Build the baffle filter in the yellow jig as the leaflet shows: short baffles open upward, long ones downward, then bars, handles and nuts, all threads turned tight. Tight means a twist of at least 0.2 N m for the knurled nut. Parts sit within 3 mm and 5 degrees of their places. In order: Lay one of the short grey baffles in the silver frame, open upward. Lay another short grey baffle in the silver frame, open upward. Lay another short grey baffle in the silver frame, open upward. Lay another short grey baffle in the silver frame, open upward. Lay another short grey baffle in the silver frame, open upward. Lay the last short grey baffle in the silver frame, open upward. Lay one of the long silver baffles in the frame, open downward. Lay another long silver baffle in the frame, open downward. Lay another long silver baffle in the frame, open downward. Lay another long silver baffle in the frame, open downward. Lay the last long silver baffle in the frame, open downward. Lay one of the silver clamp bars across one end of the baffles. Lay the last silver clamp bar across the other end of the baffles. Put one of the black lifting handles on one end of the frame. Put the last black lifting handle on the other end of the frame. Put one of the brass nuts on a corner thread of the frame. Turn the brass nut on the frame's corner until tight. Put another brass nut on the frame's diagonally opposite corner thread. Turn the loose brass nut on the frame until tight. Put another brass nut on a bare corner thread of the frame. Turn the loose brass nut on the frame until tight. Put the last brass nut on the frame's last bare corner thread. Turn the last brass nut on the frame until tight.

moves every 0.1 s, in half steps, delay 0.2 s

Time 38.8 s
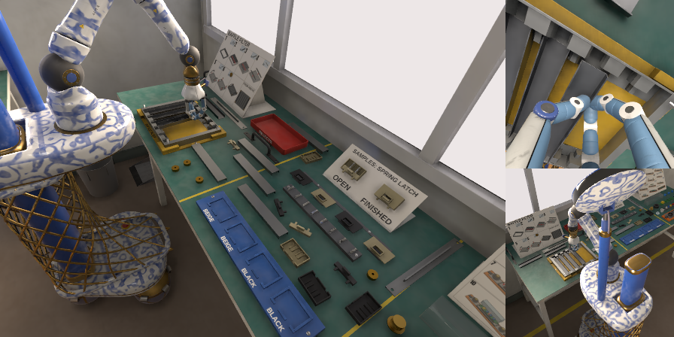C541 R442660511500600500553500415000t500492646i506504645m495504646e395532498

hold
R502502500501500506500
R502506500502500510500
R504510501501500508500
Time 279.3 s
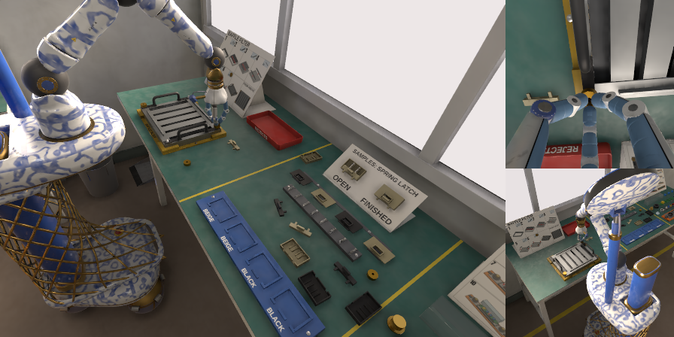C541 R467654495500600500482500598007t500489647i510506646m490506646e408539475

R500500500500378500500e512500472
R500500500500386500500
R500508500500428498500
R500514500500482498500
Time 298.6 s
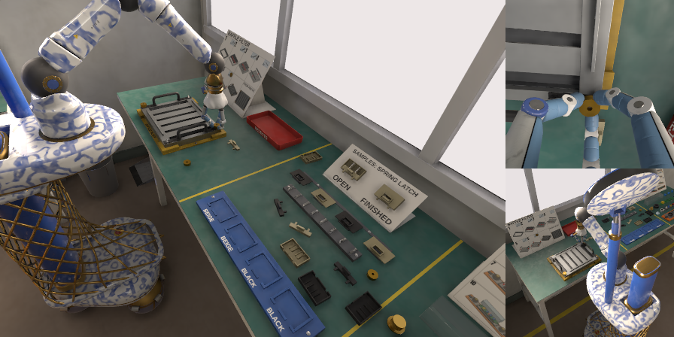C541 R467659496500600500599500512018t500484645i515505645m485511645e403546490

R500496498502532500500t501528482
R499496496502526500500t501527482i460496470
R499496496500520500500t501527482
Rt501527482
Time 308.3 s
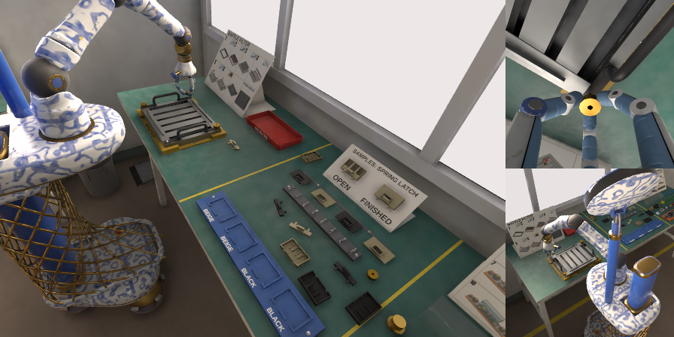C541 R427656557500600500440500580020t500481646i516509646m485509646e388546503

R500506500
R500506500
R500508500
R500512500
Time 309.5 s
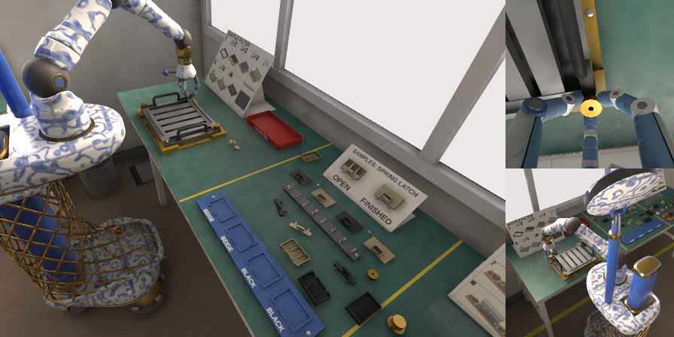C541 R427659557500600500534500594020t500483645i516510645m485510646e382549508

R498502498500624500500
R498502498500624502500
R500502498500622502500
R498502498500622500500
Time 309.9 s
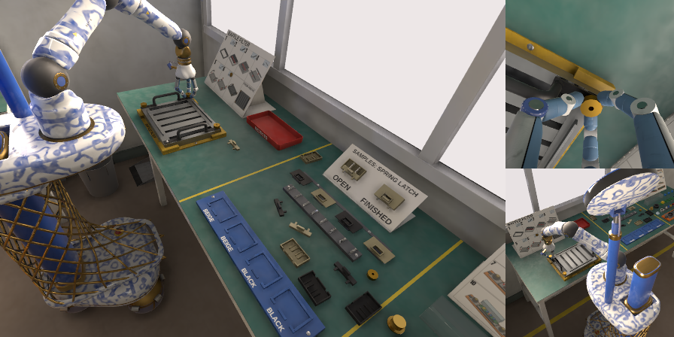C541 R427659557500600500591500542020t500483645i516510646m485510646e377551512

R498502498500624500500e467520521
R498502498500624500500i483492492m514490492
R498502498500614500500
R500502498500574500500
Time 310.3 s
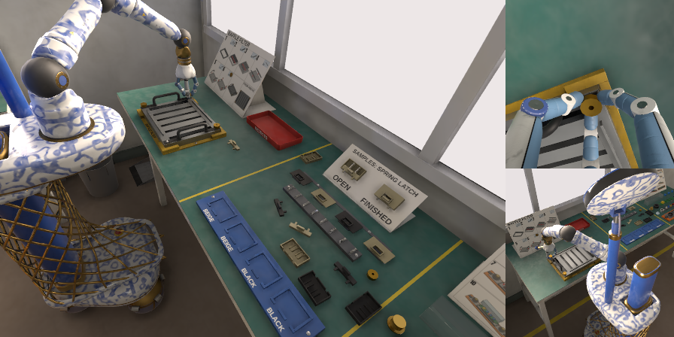C541 R427659557500600500590500456020t500482645i517509646m486510646e371554516

hold
R499502496500506500500
hold
Rm514493492
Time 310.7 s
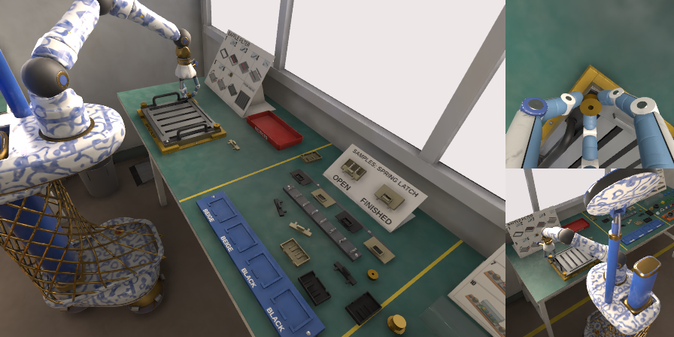C541 R427659558500600500563500422020t500482646i517509646m486508646e368556518

R498502498t500508497i487494494m510495495
Rt500503499i495498498m504498498
Rt500499500i501500500m499500500
R500498498t500499500i501501500
R500492498m499500500
R502480500
R504472501500492500500
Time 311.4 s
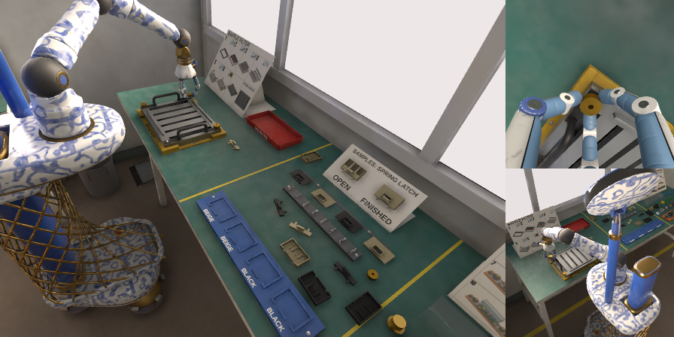C541 R427659557500600500563500422024t500480646i519510646m485509646e368556518

R504476501500450500500
R502484500500406500500i499499500m498502500
R500492498498382498500t500499500i499500500m497502500e518482485
R500496500498378498500i500500501e520486485
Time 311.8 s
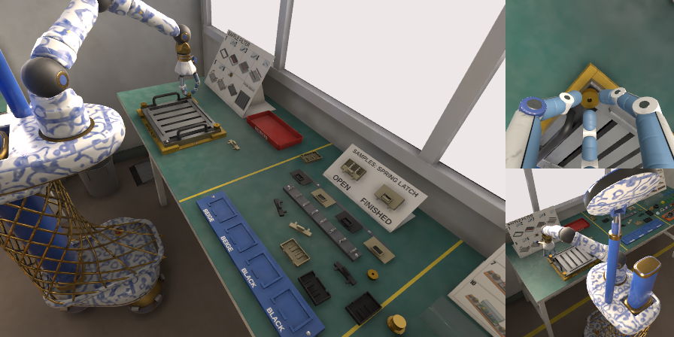C541 R427654558500600500580500439024t500480646i519511646m484509646e370552515

R500498500498378500500t500498500
R502498500500378500500
R500500500500378500500
R498500500500378500500e524490486
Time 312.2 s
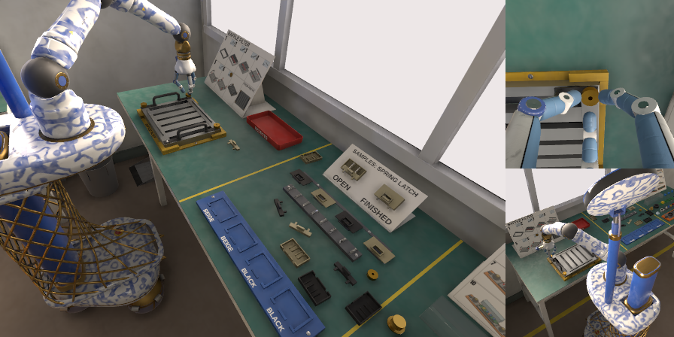C541 R427653557500600500599500512026t500479646i519511647m482511646e373550512

R500500500498378500500
R500500500498378500500
R502498500500378500500
R500498500500386498500
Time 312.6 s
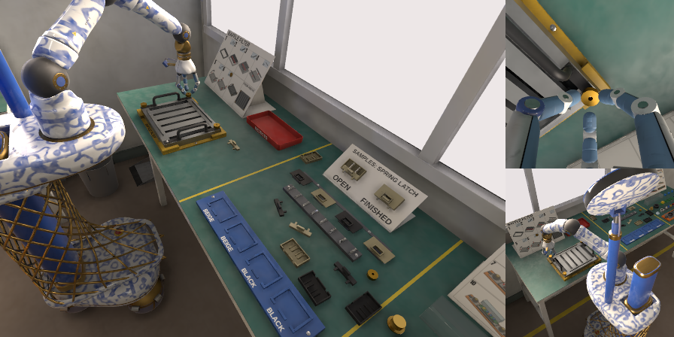C541 R427653557500600500543500590027t500478646i519511647m481511646e381547508

R500500500500428498500
R500500500500472500500
hold
hold
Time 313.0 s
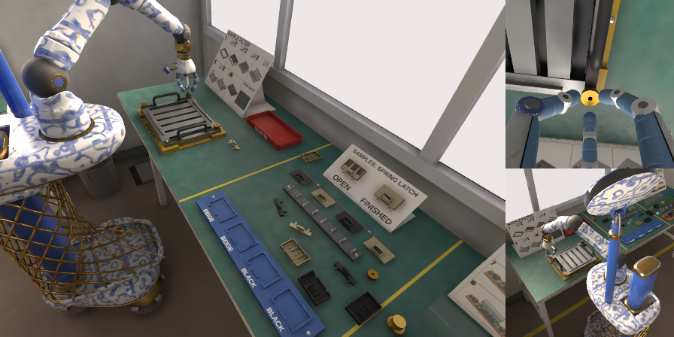C541 R427653558501600500478500598027t500478646i519511647m481511646e384545505

R498500500500452500500t500502501i497498500m501499501
R498500500498402500500t500507501i495497500m506496501
R500500498498380500500t500510500i495497499m509495500
R500500500500380498500t500506500i494497500m505497500e524498484
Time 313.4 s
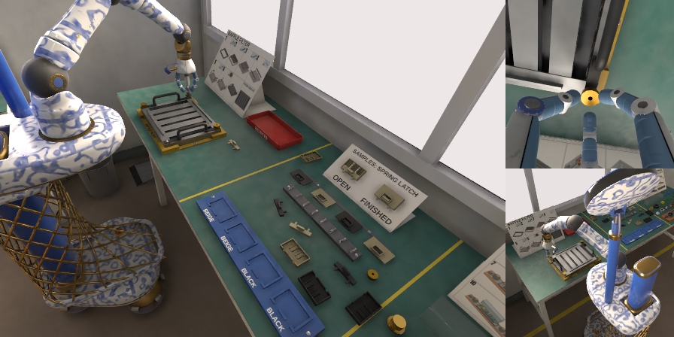C541 R427653558500600500456500590025t500479647i518510647m482510647e387545503

R500500500500378498500t500501499i498499499m502499499
R500498500500378500500t500508496i488494494m511494494
R500498500500378500500t500502500i498499500m502499500
R500500500500386500500t500507497i491495495m510495495
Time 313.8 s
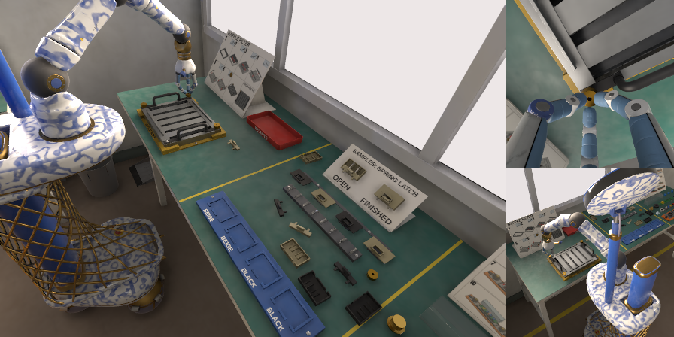C541 R427653558500600500403500522011t500486646i512507646m488506646e393545499

R500500498500428500500t500515491i481489486m519489486
R500502498500474500500t500498502i502501502m497502502
R500508500
R500516500500508500500
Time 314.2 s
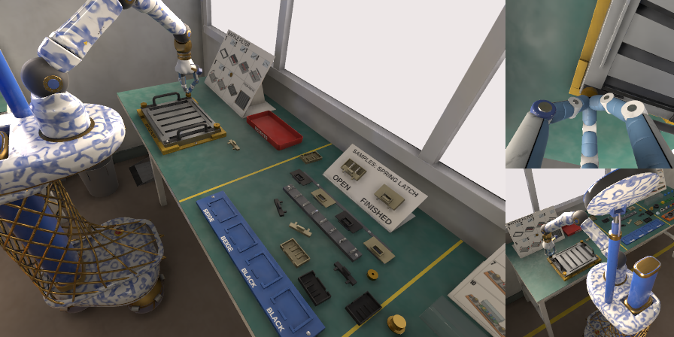C541 R427653558500600500408500460000t500492644i506503643m494503644e397546497

R500514500500548500500e484504515
R498508498500592500500e473500520
R498508498500614502500i502501501e471500523
R500508500500620502500t500498501m498501501
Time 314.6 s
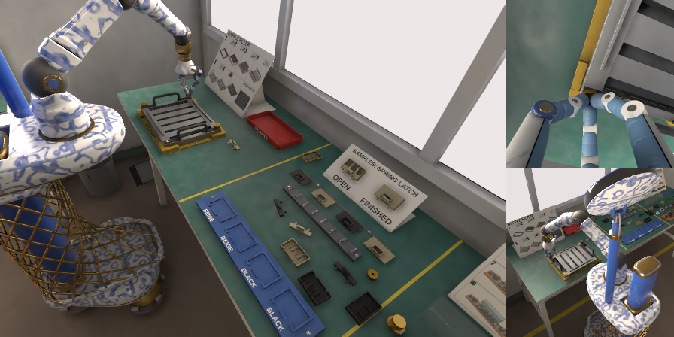C541 R427655558500600500402500480004t500490646i509505646m491505646e394546499

R500508500500620502500i502502501
R498508500500620502500
R498508498500620502500t500497501
R498508500500620502500
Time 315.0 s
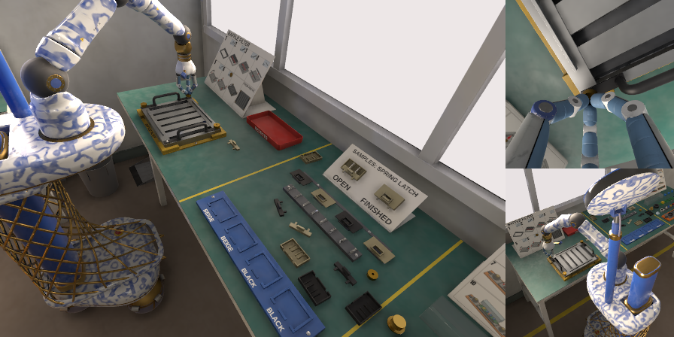C541 R427655558500600500420500560005t500490646i510504646m491506646e389546503

R498508500500620502500i502503501m497500501
R500508500500620502500e468512525
R500508500500620502500t500497501
R500508500500620500500t500496501
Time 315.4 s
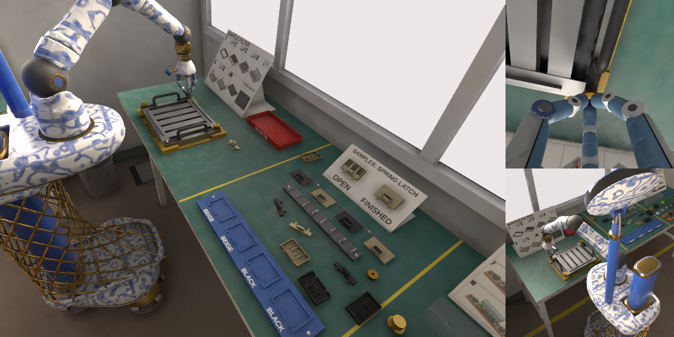C541 R427655558500600500483500599005t500490646i510505646m491506646e385546505

R500508500500620500500t500496502i502503502
R500508498500620500500m497501502
R500508498500620502500t500501500i497499499m502498499
R500508500500620502500t500506497i491495495m509495495
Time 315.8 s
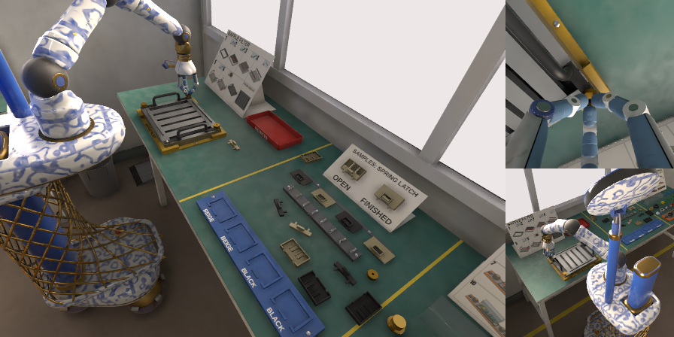C541 R427655558500600500571500570006t500489646i510505646m491505646e377549511

R500508500500620500500t500508496i488494493m511493493e469520523
R500506500500622500500t500506498i492496496m507496496e467522523
R500506502502620500500t500496502i503503502m496503502
R500506502502620500500
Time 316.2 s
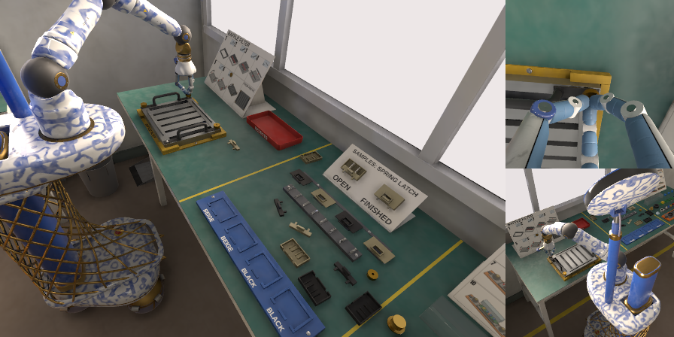C541 R427655557500600500600500491000t500492644i506503644m494503644e371552515

R500506502500620500500i503502502
R500506502500620500500t500496503
R500506500500620500500t500495503i503502502m496501502
R500508500500612500500e474528516
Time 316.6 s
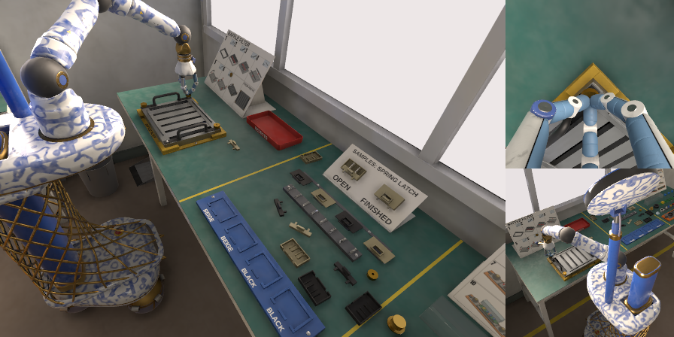C541 R427655557499600500558500419002t500491645i508504645m493505645e367556518

R500508500500572500500t500495503i503503502m496501502
R500508502500530498500t500495502m496501502
Rt500494503i504503503
R502508500m496501503
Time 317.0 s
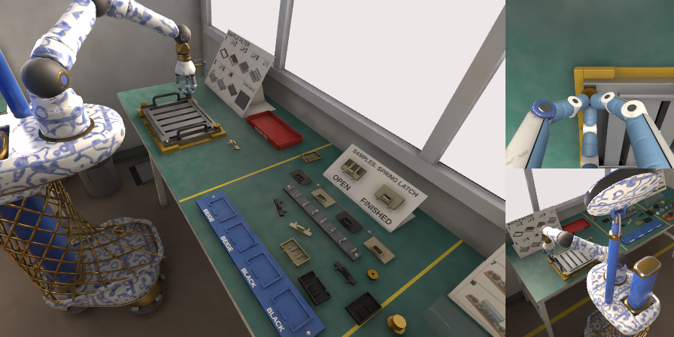C541 R427655557500600501499501400003t500491646i508504646m491505646e363559520

Rt500493503i504504503
R502502502m495502503
R500498502500492500500i505504503
R500496502498452500500t500495502i505503502
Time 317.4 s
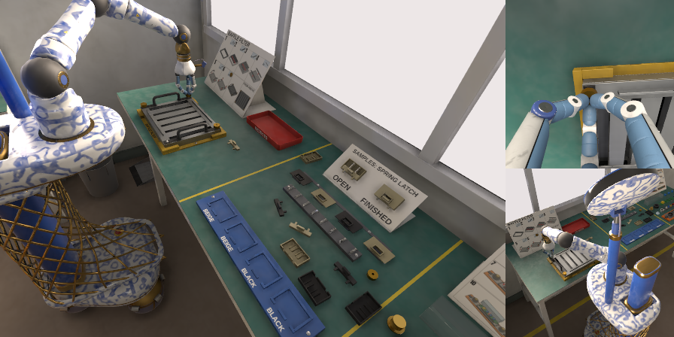C541 R427655557500600500498500400004t500489646i509505646m491504646e363559520

R500498500498406500500t500501499
R502498500500382500500t500504498i503501500
R502500500500378500500i499498499m502500499
R500498500500378500500t500503499i497498498m503499498e520482487
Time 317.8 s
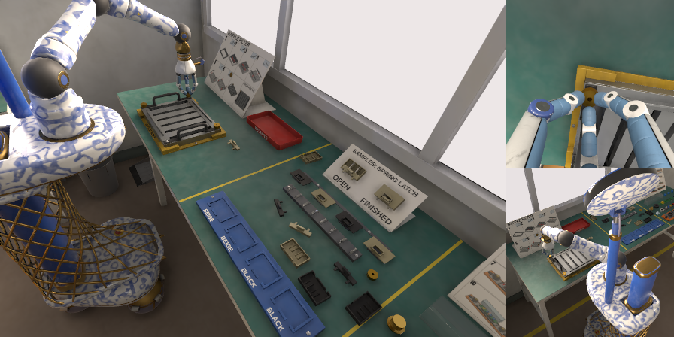C541 R427654557500600499542500409014t500485648i512508648m487507649e367555517

R500498500500378500500i497498499
R500500498500378500500
R500500500500378500500
R500498500500378498500
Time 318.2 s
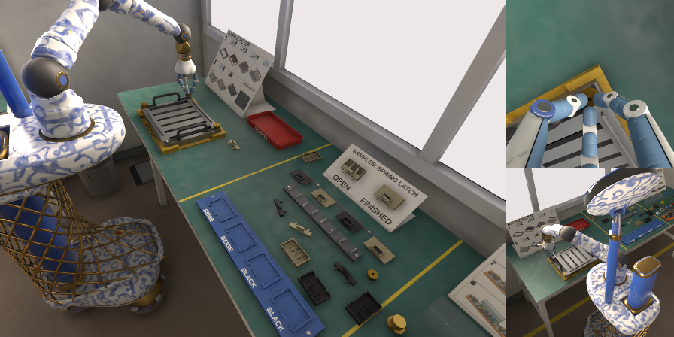C541 R427654557500600500594500465008t500488647i511507647m489506647e370552515

R500498502500378498500
R500500500498378500500e524490484
R500500500498378500500
R500500500500378500500
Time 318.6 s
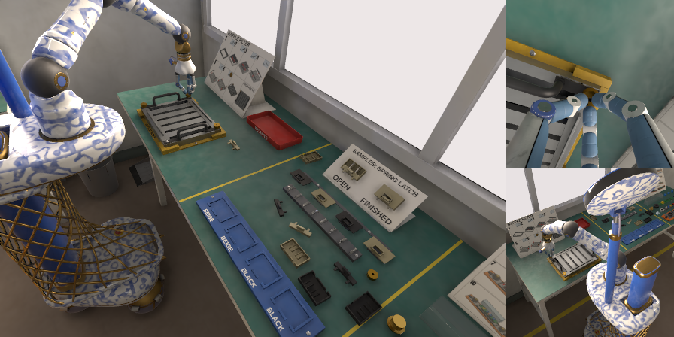C541 R427654558500600500580499560007t500489646i510506647m489506647e377548510

R500498500500378500500
R502498500498378500500
R500500500498378498500
R500500498500380498500e524496484
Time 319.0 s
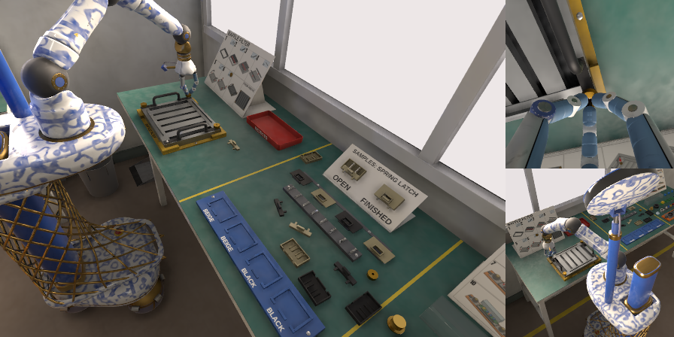C541 R427654558500600500503500600007t500489646i510506647m489506647e384546506

R500500498500380500500
R500500500500378500500
R502500500500378500500
R500500500500378498500
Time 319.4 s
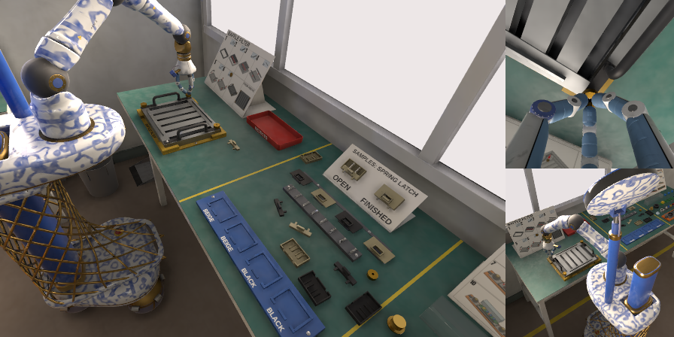C541 R427654557500600500432500574007t500489646i510506647m489506647e388546503

R500500500500386498500
R500508500500428500500e513504494
R500514500500480500500
R498512500500544500500
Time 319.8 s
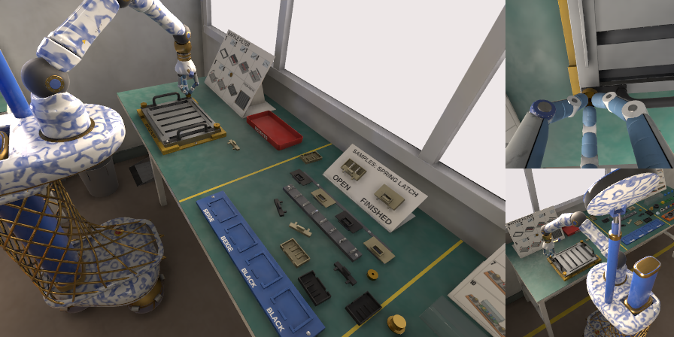C541 R427654558500600500400500495007t500489646i510506647m489506647e394546499

R500512500500596502500
R500512500500620502500
R500512500500626502500
R500512500500626500500
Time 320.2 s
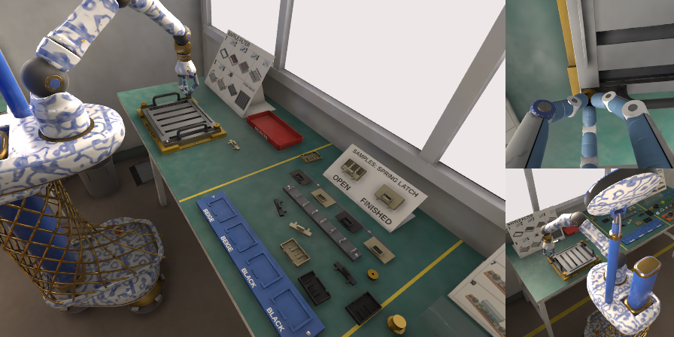C541 R427655558500600500401500516006t500489646i510505646m490506646e392546500

R500512500500626500500t500499501
R500512500500626502500e468510525
R500512500500626502500e468512525
R500512500500626502500i500501501e468514525
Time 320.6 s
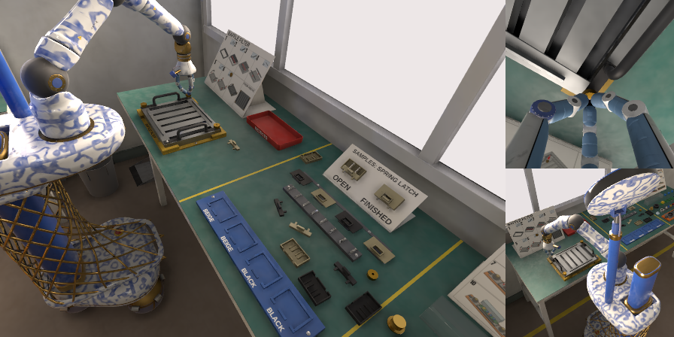C541 R427655558500600500461500592006t500489646i510505646m490506646e385546505

R500512500500626500500t500498501
R500512500500624500500i500502501
R500512500500624500500
R500512498500626502500
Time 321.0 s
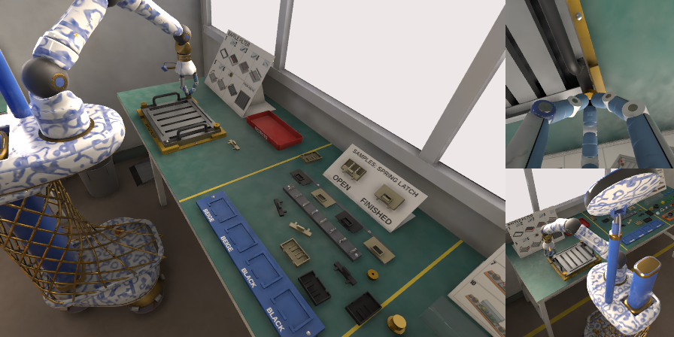C541 R427655558500600500537500593006t500489646i510505646m490506646e380548509

R500512498500626500500t500497501m499500501
R500512498500626500500
R500512498500626500500e469524523
R500512498500626502500t500497502e469526523
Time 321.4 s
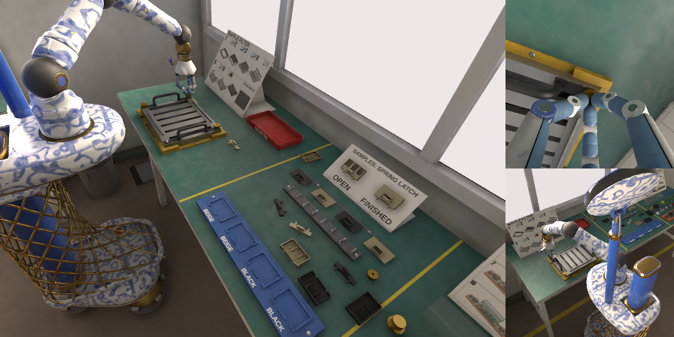C541 R427655558500600500598500519006t500489646i510505646m491506646e373551513

R500512498500626500500i500503501
R500512498500626500500
R500512498500626500500i500504501
R500512498500624502500
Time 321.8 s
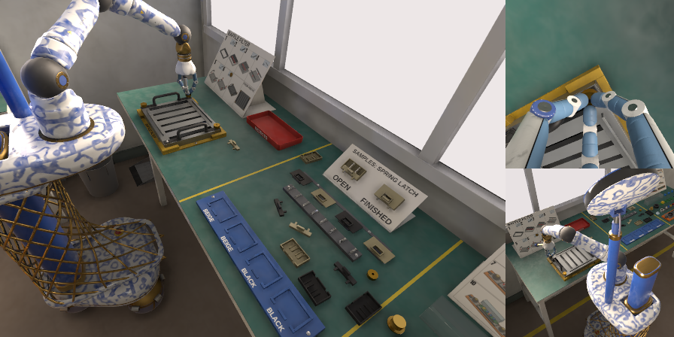C541 R427655558500600500576500436006t500489646i510505646m491506646e368555517

R500512498500616500500m497500501e476528518
R500512500498576500500i500504501e482526515
R500512500498532500500
hold
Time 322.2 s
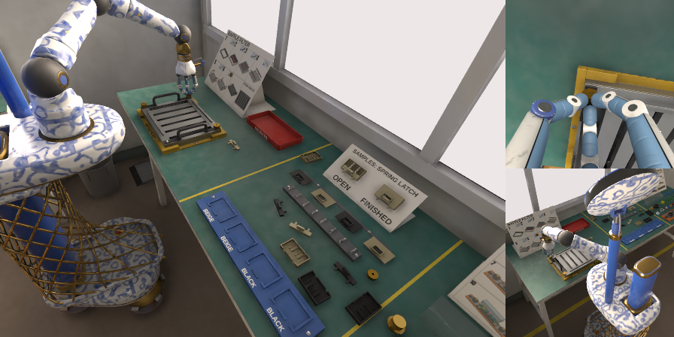C541 R427655558500600501511501401006t500489647i510505646m491505646e364558519

Rm497501502
hold
R500504498
R500496498500494500500
R500494500500452500500t500497501
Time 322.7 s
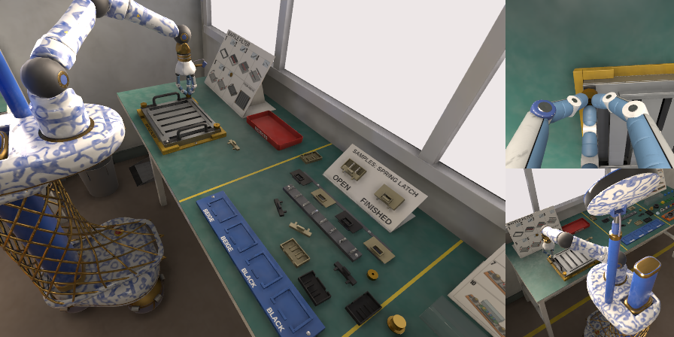C541 R427655558500600500498500400006t500489647i509507646m491505646e364559520

R500496500500408498500t500498500i501499500
R500496500500384498500t500501499i500497499m501500499
R500498500498378498500t500503499
R500498502498378500500e520484487
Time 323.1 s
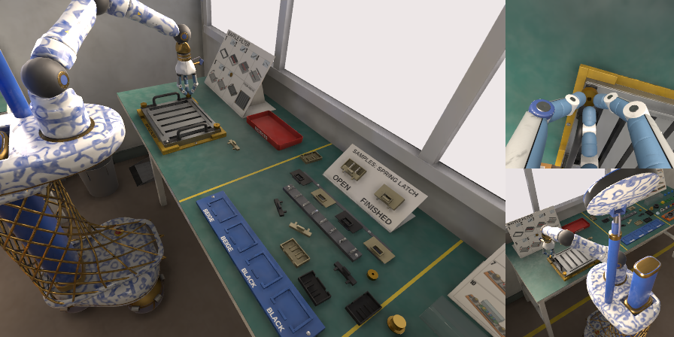C541 R427654557500600500551500414010t500486647i510507647m488506648e366555517

R500500502500378500500
R500500500500378500500
R500498500500378500500
R500498500498378500500
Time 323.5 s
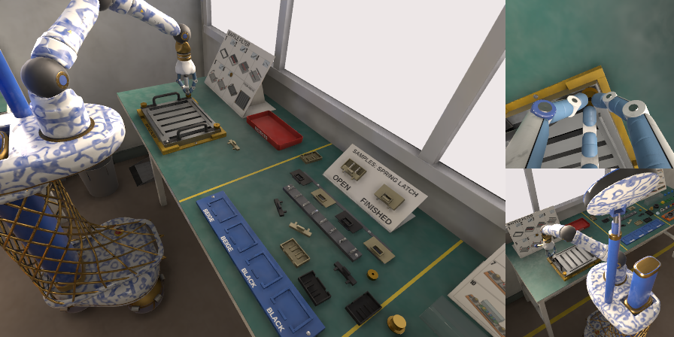C541 R427654558500600500599500486007t500489647i510506646m490506647e371551514

R500500500498378500500e524488484
R500500498500378500500
R502500500500378500500
R502500500500378500500
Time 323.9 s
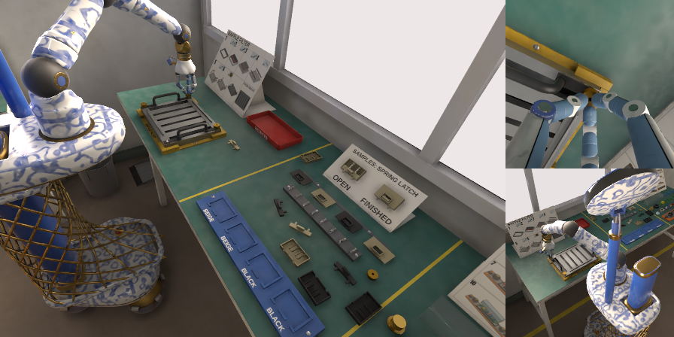C541 R427654558500600500573500569007t500489647i510506646m490506647e377548510

R500500500500378498500e524492484
R500500500500378498500
R500498500498378500500
R500498500498378500500
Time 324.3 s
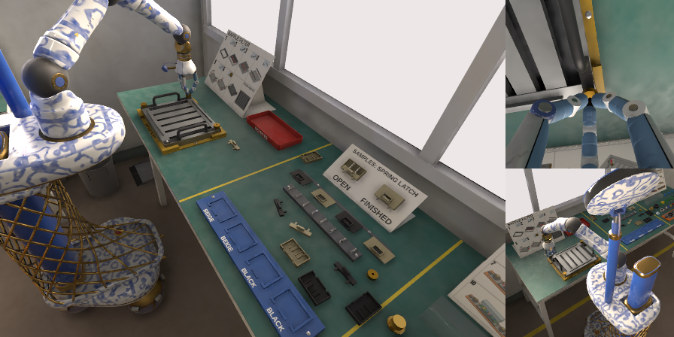C541 R427654558500600500503500600007t500489647i510506646m490506647e381547507

R500500498500380500500
R500500498500380500500
R500500500500378498500e524500484
R500500500500378498500
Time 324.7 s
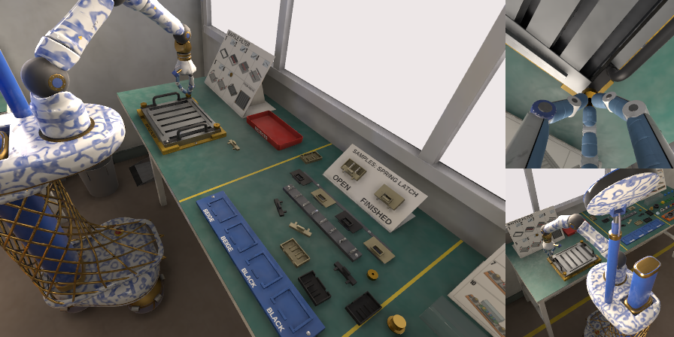C541 R427654557500600500418500557007t500489647i510506646m490506647e389545502

R500500500500386500500
R502506500500428500500
R500514500500480500500
R498512500500546500500
